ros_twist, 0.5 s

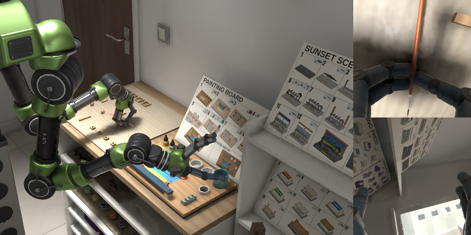R 397 -549 1130, 68 -69 24, -17 17 97, 126, tips 0 -75 146, 12 74 147, -12 74 147. L 561 190 836, 0 2 -100, 99 16 0, 1, tips 0 10 128, 12 -8 130, -12 -8 130. Base. Camera -434 -1355 1952, 55 66 -51, 77 -64 1

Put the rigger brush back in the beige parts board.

right_twist: {linear: {x: 0.000, y: 0.000, z: 0.000}, angular: {x: 0.00, y: 0.00, z: 0.00}}
right_gripper: {position: 0.126}
right_thumb: {thumb_x: 0.000, thumb_y: 0.000, thumb_z: 0.000}
right_index: {index_x: 0.000, index_y: 0.000, index_z: 0.000}
right_middle: {middle_x: 0.000, middle_y: 0.000, middle_z: 0.000}
left_twist: {linear: {x: 0.000, y: 0.000, z: -0.001}, angular: {x: 0.00, y: 0.00, z: 0.00}}
left_gripper: {position: 0.000}
left_thumb: {thumb_x: 0.000, thumb_y: 0.010, thumb_z: 0.004}
left_index: {index_x: 0.000, index_y: -0.006, index_z: 0.004}
left_middle: {middle_x: 0.000, middle_y: -0.005, middle_z: 0.004}
cmd_vel: {linear: {x: 0.000, y: 0.000}, angular: {z: 0.000}}
